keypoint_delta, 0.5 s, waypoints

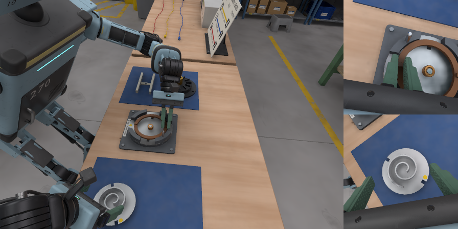R -144 520 226, 30 79 54, 87 0 -49, 100. L 13 563 524, -5 75 -66, -100 0 8, 11. Camera 606, 4 70 72, 100 -6 0

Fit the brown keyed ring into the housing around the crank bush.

R500500500 L498509501512500498491500500
